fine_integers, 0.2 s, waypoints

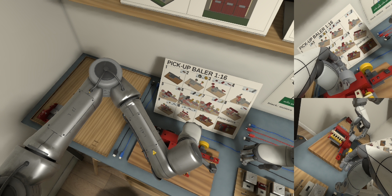R 633 -251 148, 0 1 -100, -23 97 1, 40, tips 14 23 134, 25 79 135, 6 79 135, -11 79 131. L 567 -16 156, 11 3 -99, -96 -27 -11, 20, tips 16 -32 134, 25 -68 135, 6 -68 135, -11 -46 60. Base. Camera 274 -42 852, 42 35 -84, 61 -79 -2
63267,-25076,14791,3669,-31194,-124,3954,1402,2298,13425,2491,7865,13548,625,7878,13501,-1128,7948,13147,56655,-1608,15641,-24268,18446,-1003,2006,1552,-3188,13379,2508,-6810,13533,624,-6818,13513,-1065,-4638,5987,0,0,0

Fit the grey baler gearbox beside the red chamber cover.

63255,-25049,14804,3669,-31196,-99,3974,1413,2284,13362,2478,7873,13488,624,7931,13501,-1127,7954,13144,56659,-1789,15236,-24011,18707,-869,493,1652,-6188,12279,2331,-5351,13040,573,-5413,12913,-1062,-4619,6009,-3,2,0
